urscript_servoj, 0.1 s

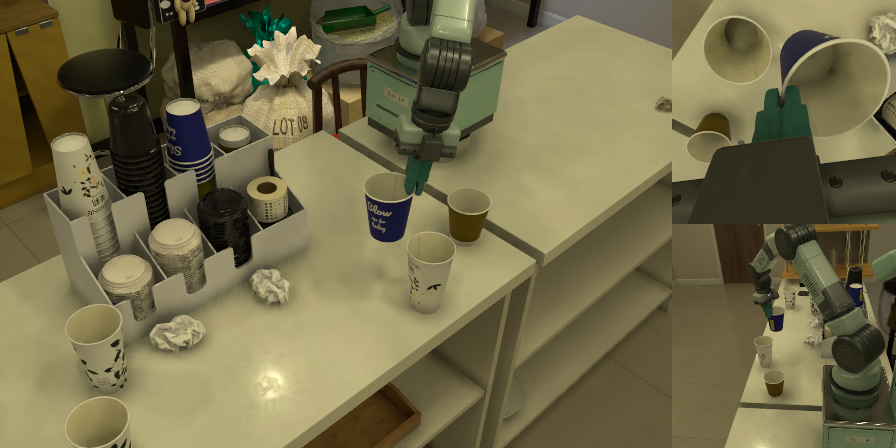R joints 39 36 -12 91 -2 50 -12, 343 -446 272, -7 -14 -99, -57 -81 15, 4. Camera 1023 -1235 1032, -58 52 -63, 67 74 0
servoj([0.6787, 0.6317, -0.2072, 1.5859, -0.0315, 0.8791, -0.2105])
rq_move(243)

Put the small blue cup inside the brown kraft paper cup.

servoj([0.5630, 0.5502, -0.2569, 1.7421, -0.0193, 0.8521, -0.0002])
rq_move(255)
